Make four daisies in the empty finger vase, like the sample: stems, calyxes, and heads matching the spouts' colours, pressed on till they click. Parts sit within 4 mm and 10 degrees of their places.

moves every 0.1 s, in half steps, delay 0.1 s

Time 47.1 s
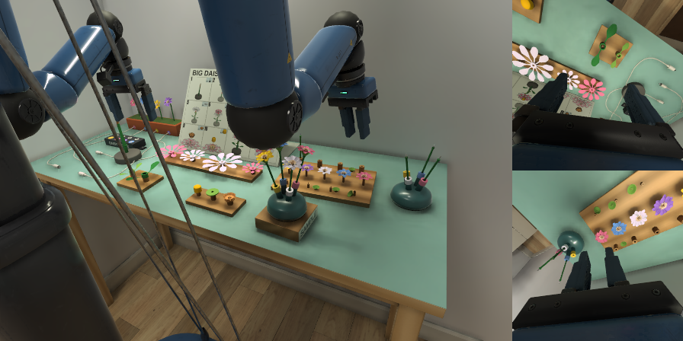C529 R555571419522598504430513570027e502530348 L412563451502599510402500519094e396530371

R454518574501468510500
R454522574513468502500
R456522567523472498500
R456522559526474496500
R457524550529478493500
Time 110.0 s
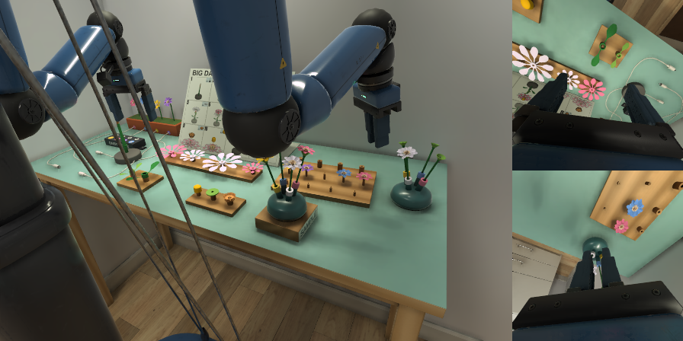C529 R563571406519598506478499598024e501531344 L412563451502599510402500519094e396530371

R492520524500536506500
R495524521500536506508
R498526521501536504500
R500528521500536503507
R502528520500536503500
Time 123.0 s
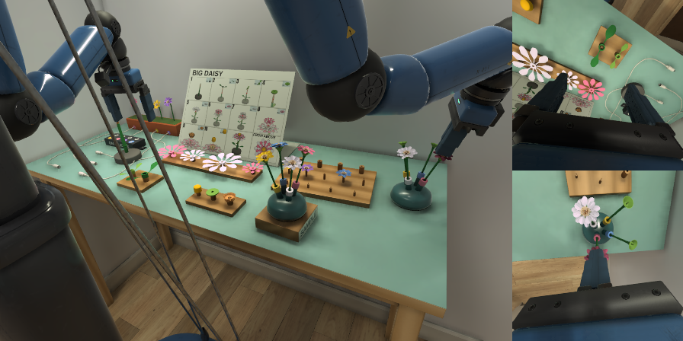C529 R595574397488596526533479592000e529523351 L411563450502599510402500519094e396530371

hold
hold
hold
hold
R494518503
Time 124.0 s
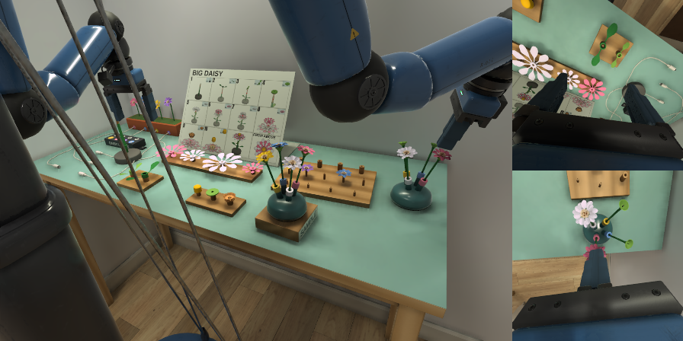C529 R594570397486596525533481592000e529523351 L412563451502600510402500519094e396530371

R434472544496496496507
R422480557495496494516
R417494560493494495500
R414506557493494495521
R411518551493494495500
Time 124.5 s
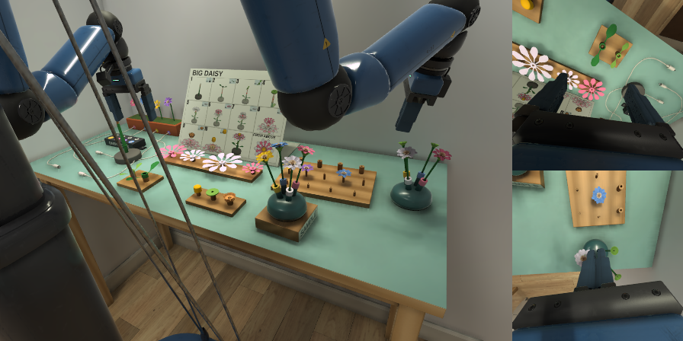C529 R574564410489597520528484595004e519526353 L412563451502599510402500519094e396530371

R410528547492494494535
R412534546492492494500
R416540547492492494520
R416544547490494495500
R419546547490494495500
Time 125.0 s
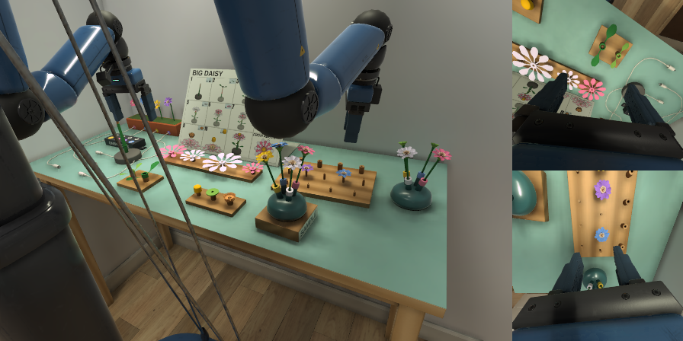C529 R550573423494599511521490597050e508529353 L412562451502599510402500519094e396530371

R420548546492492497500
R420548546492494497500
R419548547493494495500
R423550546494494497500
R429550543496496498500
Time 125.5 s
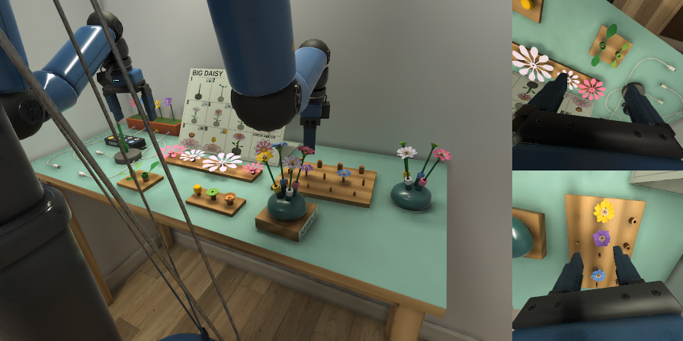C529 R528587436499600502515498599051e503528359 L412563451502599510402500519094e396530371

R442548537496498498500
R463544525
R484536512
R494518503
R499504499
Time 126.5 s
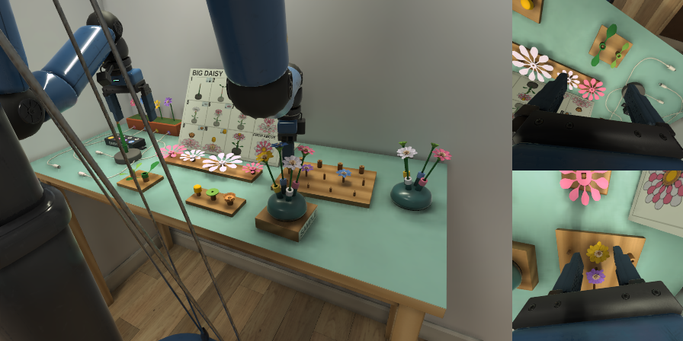C529 R517599444499600500514500599051e501526367 L412563451502599510402500519094e396530371

R500524497
R500522497
R500514500
R500504500
hold
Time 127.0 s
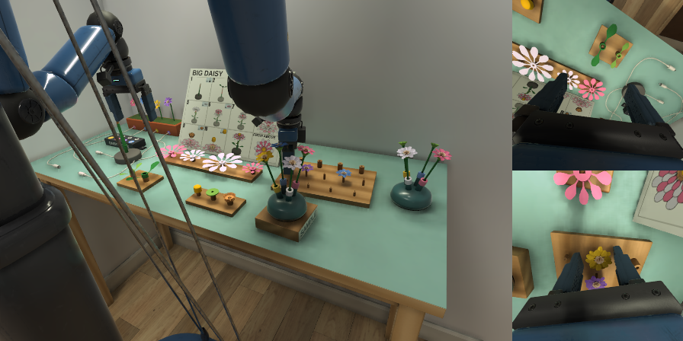C529 R517604443499600500514501599051e501525368 L412563451502599510402500519094e396530371

R500500500500500500497
hold
R500498500
R500498500500500500496
hold
R500500500500500500497
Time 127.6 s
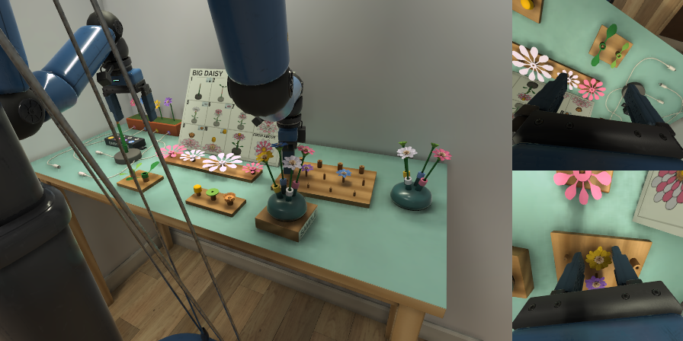C529 R517604443499600500514501599047e501525368 L412563451502599510402500519094e396530371

hold
R500500500500500500497
hold
R500500500500500500497
hold
hold
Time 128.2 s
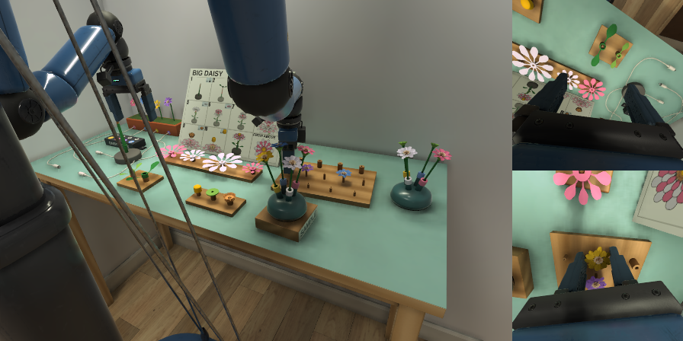C529 R517604443499600499514501599039e501525368 L412563451502599510402500519094e396530371

hold
R500498500500500500497
hold
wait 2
R500482500
R503464497
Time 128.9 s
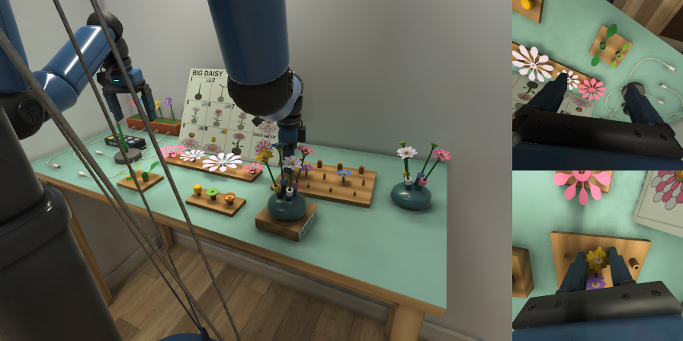C529 R517604443499600499514501599037e501525368 L412563451502599510402500519094e396530371

R517458495499496499500
R537460490496492498497
R560454486493484498496
R579448480492476497508
R587450477487472495500
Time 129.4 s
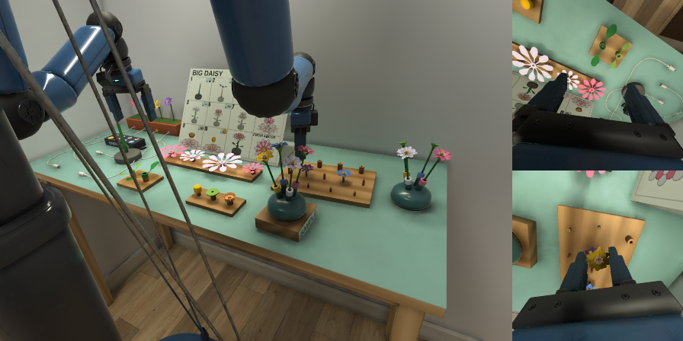C529 R527591441501600496504504600036e503525366 L412563451502599510402500519094e396530371

R589452476487468495500
R588456474486466497508
R585462471485466495500
R585464471485468495500
R583464470485468498500
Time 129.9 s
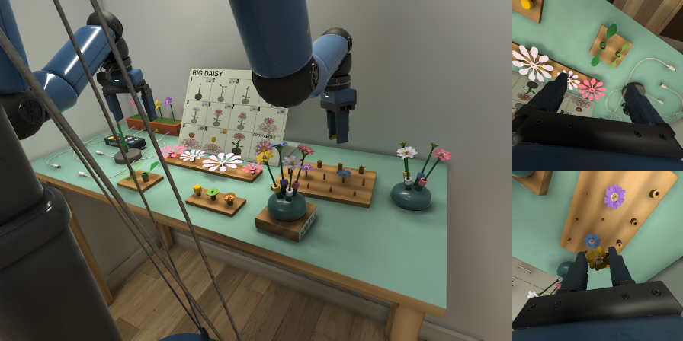C529 R551579433507599485474516595036e511523370 L412563451502599510402500519094e396530371

R588462469484468501500
R592462467486468499500
R591464466486472499500
R583468470489478499500
R565478476493488498500
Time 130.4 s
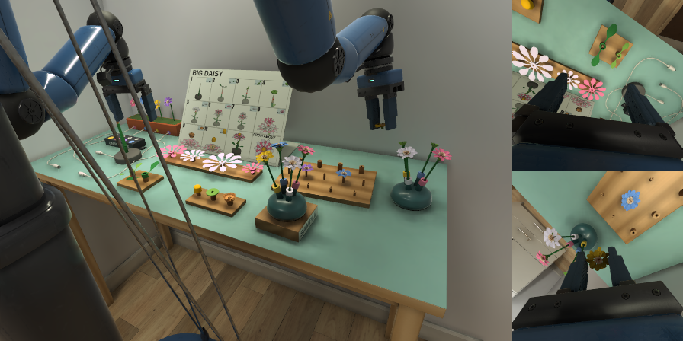C529 R576570425513596475449528581036e521519374 L412563451502599510402500519094e396530371

R545492481496494498500
R523508487
R509518492
R502514496
hold
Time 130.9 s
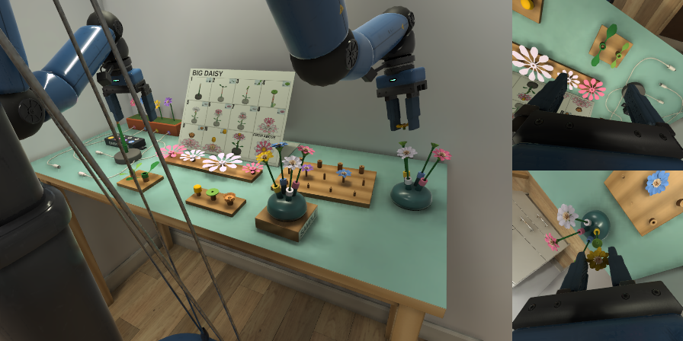C529 R584570421514595473446530578035e526517374 L412563451502599510402500519094e396530371

hold
hold
R495506494
R491512490
R492514488
R495512491
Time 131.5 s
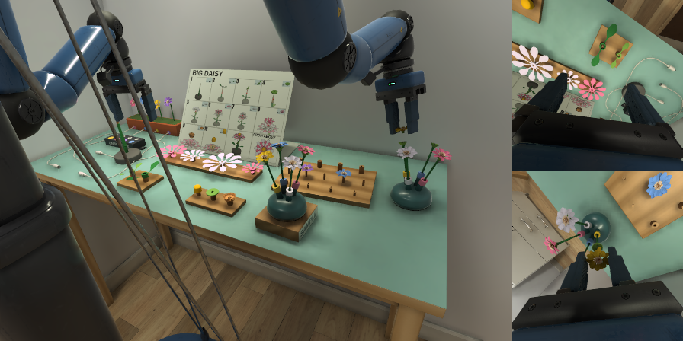C529 R583572419514595473446530578035e524518373 L412563451502599510402500519094e396530371

R496512493
R499510496
R503508497500500500508
R503508497
R501508499500500500508
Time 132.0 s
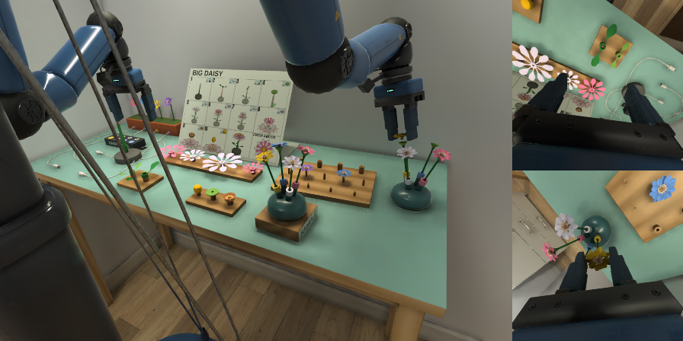C529 R583575418514595473446530578038e524519372 L412563451502599510402500519094e396530371

R500508497
hold
R500502497500500500508
hold
hold
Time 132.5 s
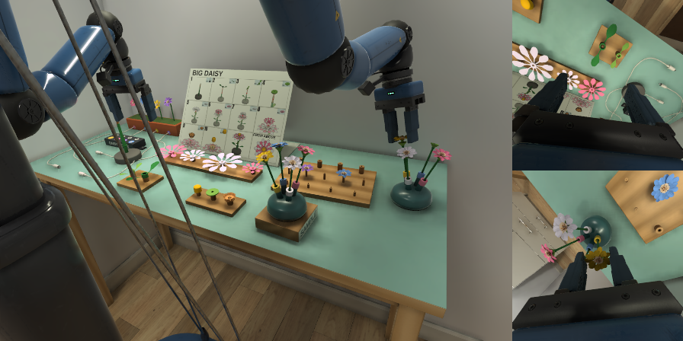C529 R583576417515595473446530578039e524519371 L412563451502599510402500519094e396530371

hold
hold
R500500500
R501498499
R500496497
R502496496
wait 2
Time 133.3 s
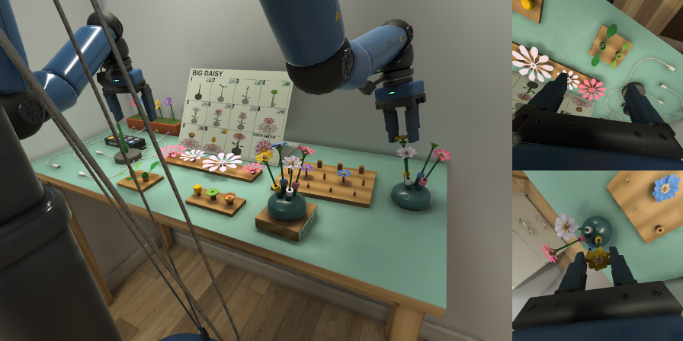C529 R583576417514595473446530578039e524519371 L412563451502599510402500519094e396530371

hold
R500500500500500500490
R500502500500500500511
hold
hold
hold
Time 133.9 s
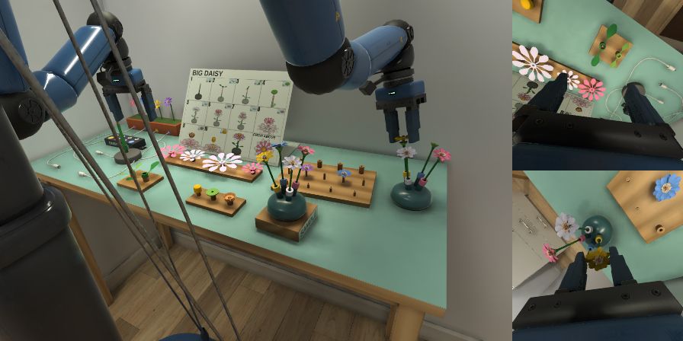C529 R583576417515595473446530578039e524519371 L412563451502599510402500519094e396530371

hold
hold
R500496500
R499486501
R497476506501500501460
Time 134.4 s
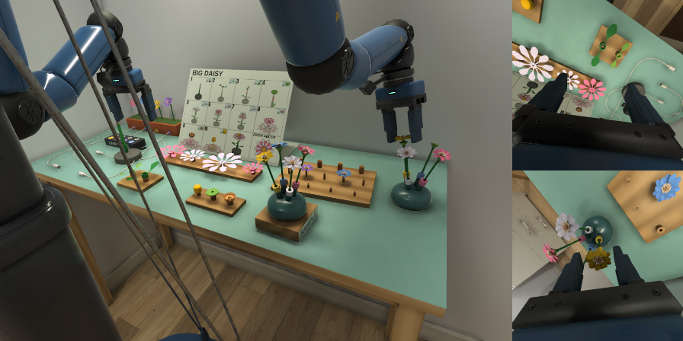C529 R583575417514595473446530578050e524519371 L412563451502599510402500519094e396530371

R495476510501500501460
R494484508500500500460
hold
R500500500500500500460
R500504497501500501468
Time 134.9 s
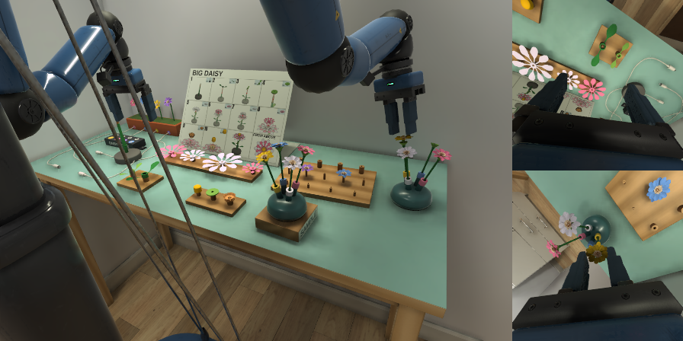C529 R582571418514595474446530578025e524519372 L412563451502599510402500519094e396530371

R500508497
R500510497
R502510496
R503510497
R502514496
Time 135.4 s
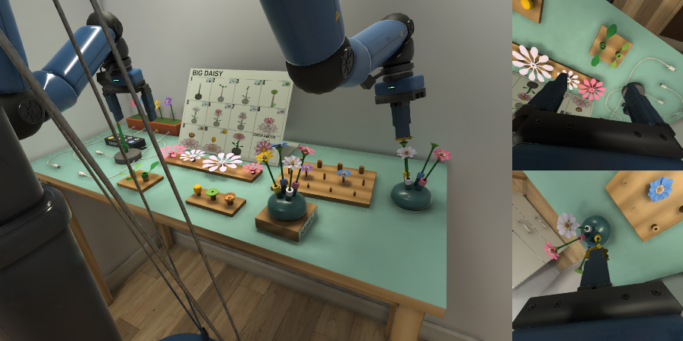C529 R583573418514596474445529579000e524519371 L412563451502599510402500519094e396530371

R502518493
R503520492
R503522492
R503522492
hold
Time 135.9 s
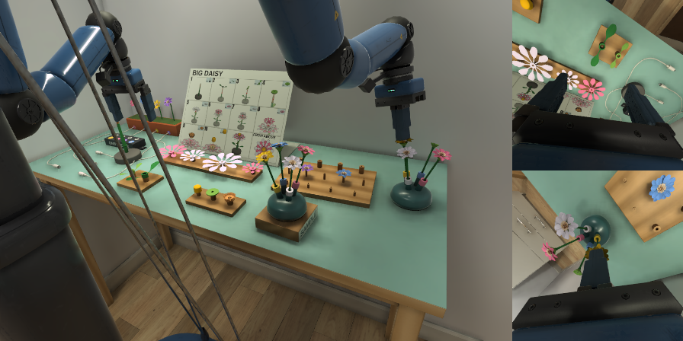C529 R583575418514596475445529579000e524519371 L411563451502599510402500519094e396530371

R502522490
hold
hold
R499500496
R496480501
R492470510
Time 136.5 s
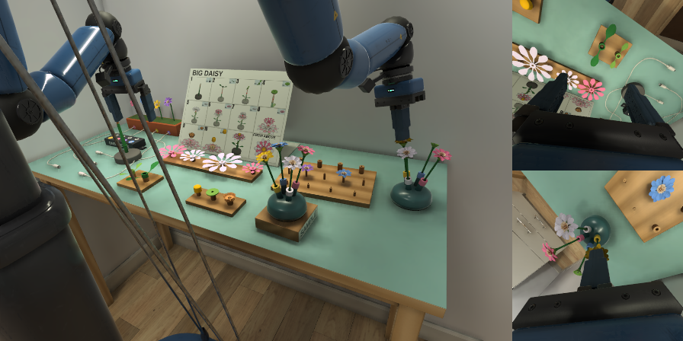C529 R582574417514596474445529579000e524519371 L411563451502599510402500519094e396530371

R480470513501502499510
R453480516509504495509
R430494521516506494532
R420518525523510493500
R422542528527512491540
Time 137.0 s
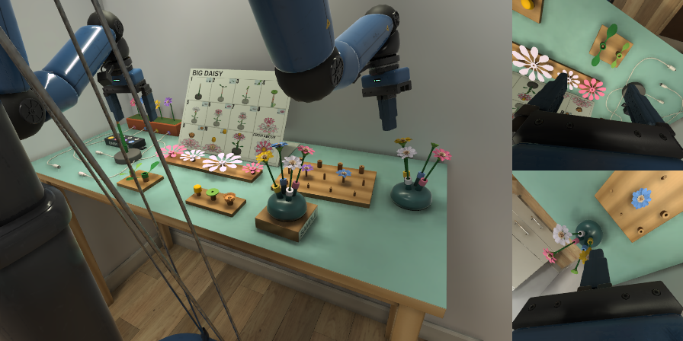C529 R573569421516597480448525582000e518522368 L412563451502599510402500519094e396530371

R432566524530514491540
R444580519531514493527
R455588514529512496500
R466588510521510497500
R478570506514506498500
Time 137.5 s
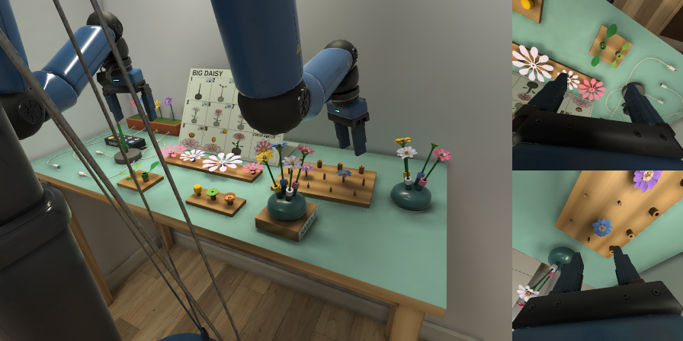C529 R556587427522597504460505592050e505529355 L412563451502599510402500519094e396530371

R491550502
R499526501
R500508500
hold
hold
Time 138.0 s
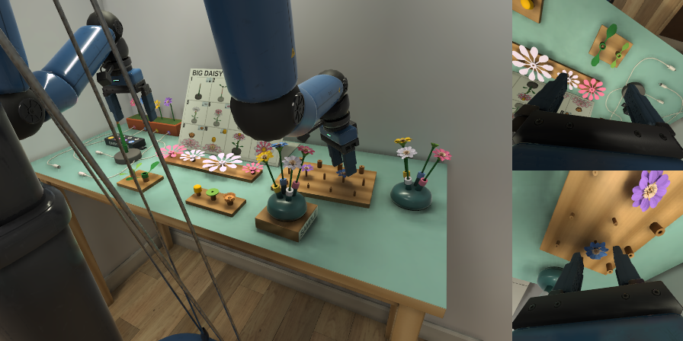C529 R553599428523597509463500593050e503529353 L412563451502599510402500519094e396530371

R501510499
R501520499
R500524500
R500524500
R500514500
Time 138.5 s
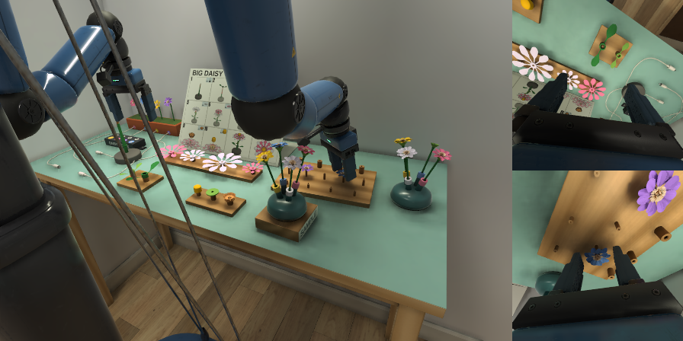C529 R553603428523597509463500593050e503529353 L412563451502599510402500519094e396530371

hold
hold
R499500499500500500497
R499500499500500500496
R500500500
hold
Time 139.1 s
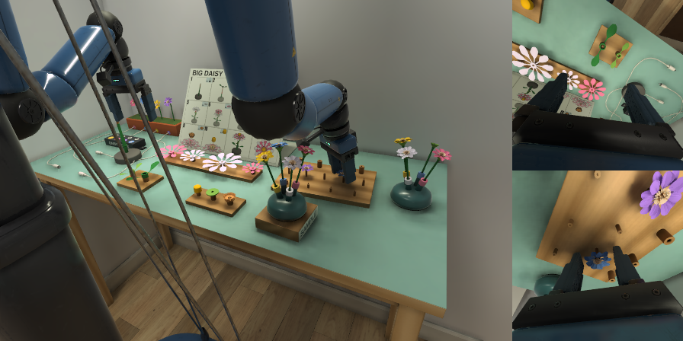C529 R553604428523597509463500593046e503529353 L412563451502599510402500519094e396530371

R500500500500500500497
hold
R500500500500500500497
hold
R500498500500500500497
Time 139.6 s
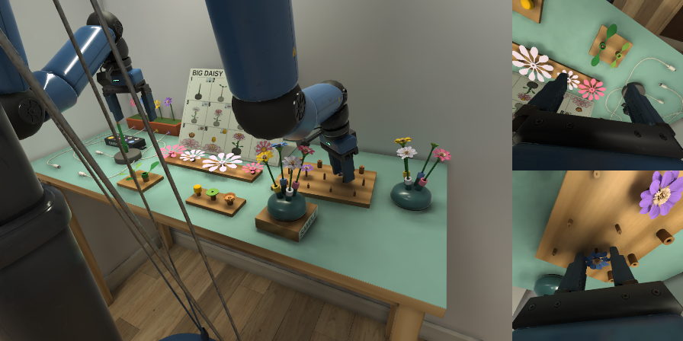C529 R553604428523597509463500593040e504529354 L412563451502599510402500519094e396530371

hold
hold
hold
R500480500
R503456500500498500497
R511440506499490501496
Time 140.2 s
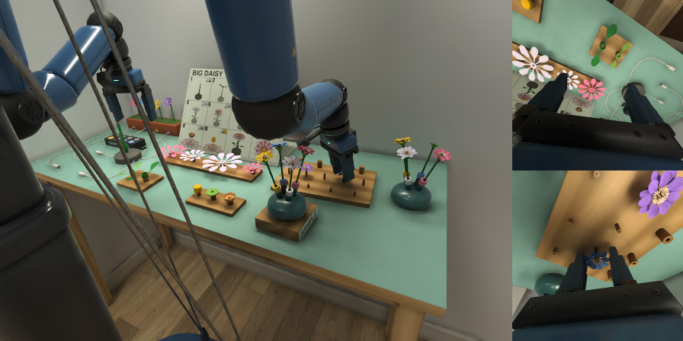C529 R553603428523597509463500593038e503529353 L412563451502599510402500519094e396530371

R519434512497482506508
R525432515495474510500
R529436514494470511508
R531440513494468511500
R529446508497466511500
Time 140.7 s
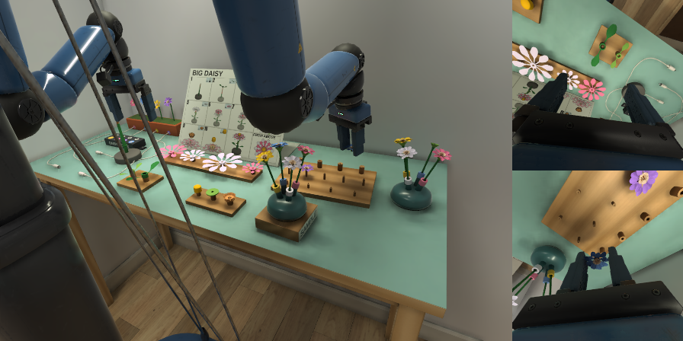C529 R558585431515598510446500584036e507528357 L412563451502599510402500519094e396530371

R529450506497466511500
R531454504497466511500
R534458502499468511500
R537462496501468510500
R540468493501466510500
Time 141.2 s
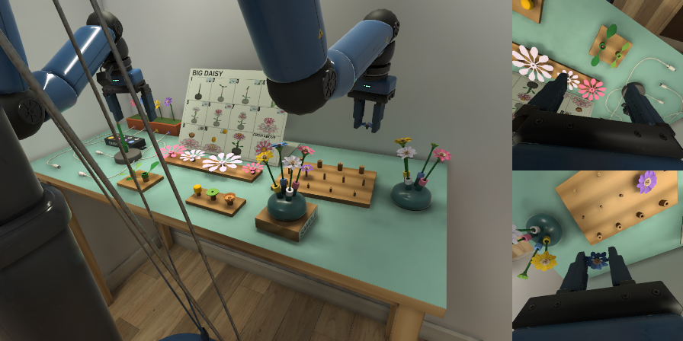C529 R567572433501599510422494563036e517524364 L412563451502599510402500519094e396530371

R542472489502466511500
R545478484502468511500
R546484479502468511500
R549488477504466510500
R549492474507466510500
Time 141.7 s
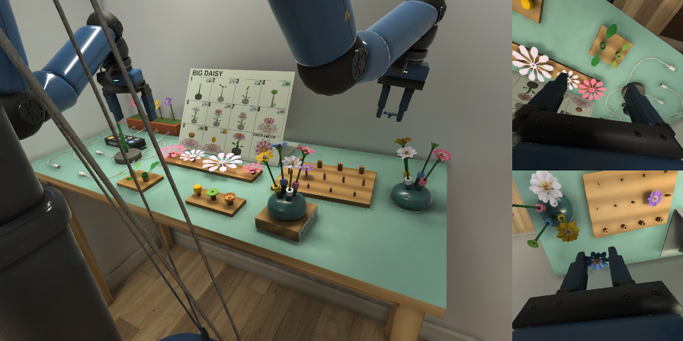C529 R579565429487599511408484535036e529518368 L412563451502599510402500519094e396530371

R552498468507468510500
R555502463507468510500
R560506459508470509500
R560510456510472508500
R547514463507482505500
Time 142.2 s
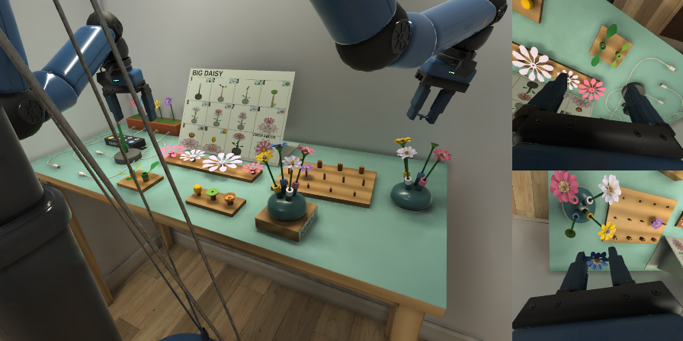C529 R594565420474596511404473504036e543510369 L412563451502599510402500519094e396530371

R530516473501492501500
R511520485
R499520493
R496514498
R497504500
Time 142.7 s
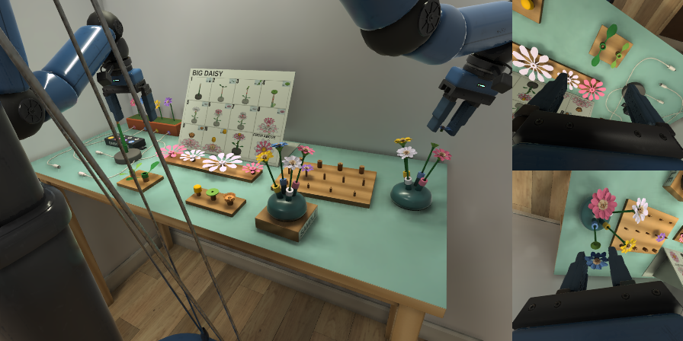C529 R601569413470595511405471495036e549506367 L412563451502599510402500519094e396530371

hold
hold
R496514498
R493524498
R493524498
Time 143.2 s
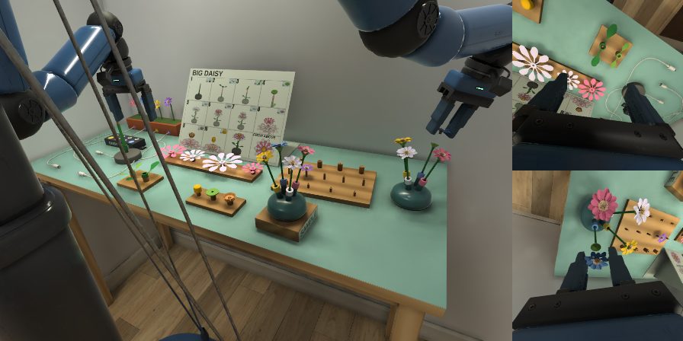C529 R600571413470595511405471495036e549506367 L412563451502599510402500519094e396530371

R496518498
R496514498
R497508500500500500508
R499504499
R499502499500500500508
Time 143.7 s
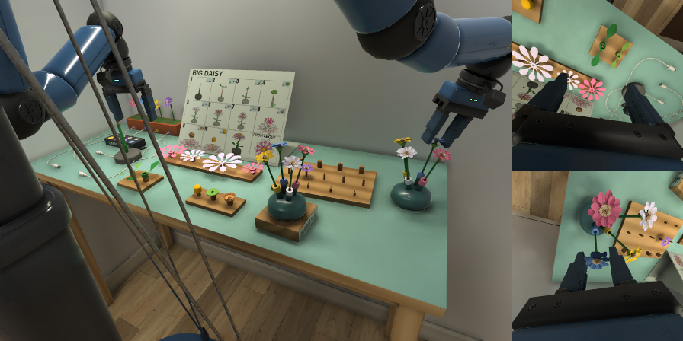C529 R599576413470595511405471495038e548507367 L412563451502599510402500519094e396530371

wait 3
R500500500500500500508
hold
hold
R500498500
R499496499
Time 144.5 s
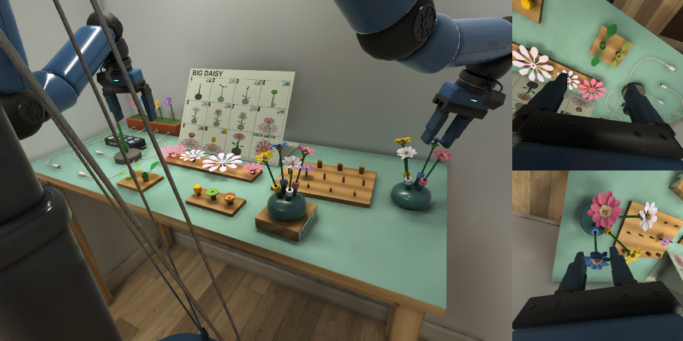C529 R599576413470595511405471495039e548507367 L412563451502599510402500519094e396530371

R497494500
R497496500
R497498500
hold
hold
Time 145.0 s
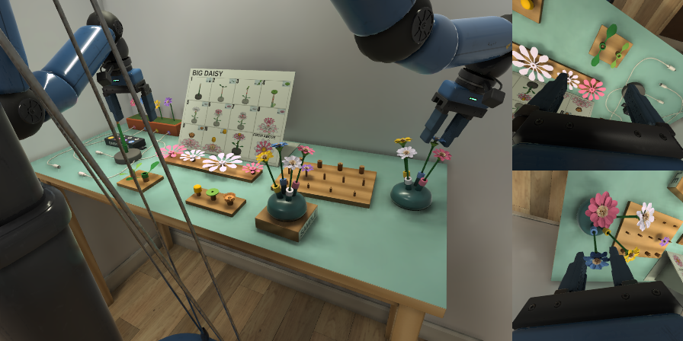C529 R598575413470595511405471495039e547508366 L412563451502599510402500519094e396530371

R499502499500500500490
R499504499500500500511
hold
hold
hold
hold
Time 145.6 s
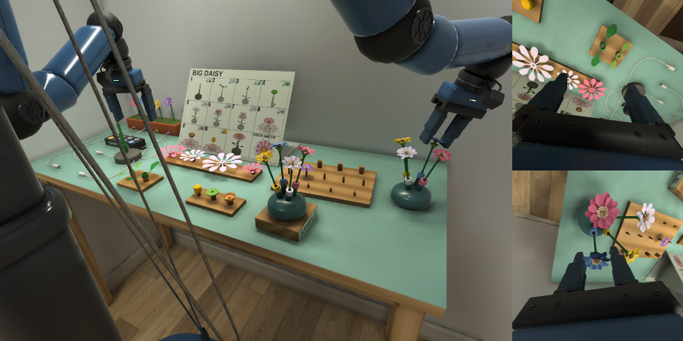C529 R598576413470595511405471495048e547508366 L412563451502599510402500519094e396530371

hold
R500496500
R503488500494498500500
R506478500487496498500
R506476500487496498500
R504482502490498498483
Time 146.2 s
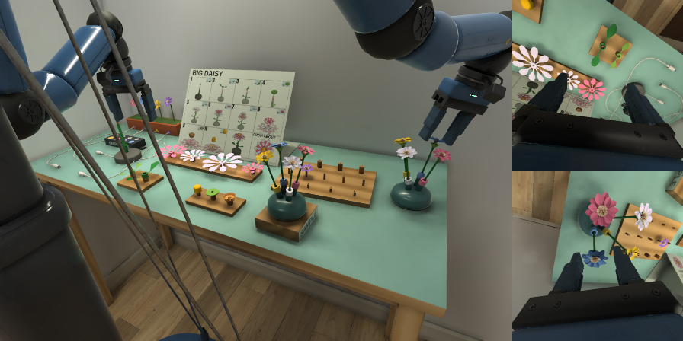C529 R599573412471595507404471495050e548507368 L412563451502599510402500519094e396530371

R503490500487496498500
R503494500485496498464
R504498502487496498500
R501502501487496498462
R501500501487496498500
